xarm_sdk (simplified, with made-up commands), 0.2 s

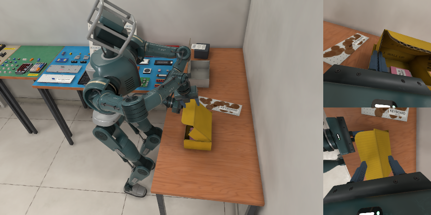R 453 -60 229, 22 23 -95, 96 11 25, 62. L 451 34 111, 96 10 -26, 11 -99 3, 2. Base. Camera 594 -955 1099, -23 68 -70, 97 24 -8
right.set_servo_cartesian([452.8, -60.0, 228.7, 165.0, -11.2, 99.3])
right.set_gripper_position(482)
left.set_servo_cartesian([450.9, 34.0, 111.4, 172.8, -75.1, 13.4])
left.set_gripper_position(14)
base.move(0.0, 0.0, 0.0)

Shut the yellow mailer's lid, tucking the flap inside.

right.set_servo_cartesian([452.7, -61.5, 228.4, 164.8, -11.5, 99.2])
left.set_servo_cartesian([450.9, 34.6, 109.0, 173.4, -74.2, 13.1])
left.set_gripper_position(0)
base.move(0.0, -0.2, 0.0)
